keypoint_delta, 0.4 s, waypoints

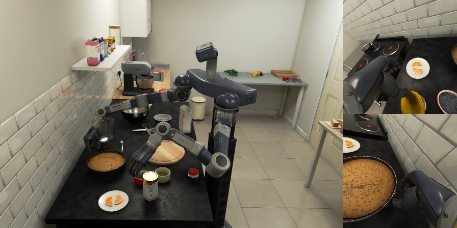R -457 856 1386, 21 96 -17, -64 0 -77, 27, tips 15 17 125, 15 76 126, 6 43 74, -10 40 66, -21 39 60. L -141 744 1044, -14 98 15, 72 0 70, 68, tips 15 -6 125, 21 -88 126, 4 -88 125, -12 -89 122, -28 -91 109. Base. Camera 948, 1 40 92, 100 -3 0

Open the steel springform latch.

R500520500497500497503500503t500500500i500499500m500500500r500499501l500500499 L501501499502499504496499498t500500500i500500500m500501500r500500500l500499500 B500500500
